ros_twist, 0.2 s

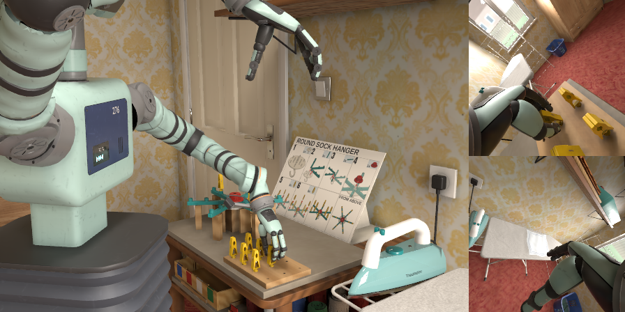R 453 -147 538, 0 0 -100, 100 0 0, 81, tips 13 -10 103, 18 89 104, 3 90 105. L 378 247 68, 0 0 -100, -69 73 0, 22, tips 12 -22 104, 17 -56 105, 3 -57 105. Base. Camera 534 -905 567, -20 96 -20, 98 20 -3

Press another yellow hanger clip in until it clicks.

right_twist: {linear: {x: 0.000, y: 0.000, z: 0.000}, angular: {x: 0.00, y: 0.00, z: 0.00}}
right_gripper: {position: 0.081}
right_thumb: {thumb_x: 0.000, thumb_y: 0.000, thumb_z: 0.000}
right_index: {index_x: 0.000, index_y: 0.000, index_z: 0.000}
right_middle: {middle_x: 0.000, middle_y: 0.000, middle_z: 0.000}
left_twist: {linear: {x: 0.000, y: -0.003, z: -0.009}, angular: {x: 0.00, y: 0.00, z: 0.00}}
left_gripper: {position: 0.022}
left_thumb: {thumb_x: 0.000, thumb_y: 0.000, thumb_z: 0.000}
left_index: {index_x: 0.000, index_y: 0.000, index_z: 0.000}
left_middle: {middle_x: 0.000, middle_y: 0.000, middle_z: 0.000}
cmd_vel: {linear: {x: 0.000, y: 0.000}, angular: {z: 0.00}}
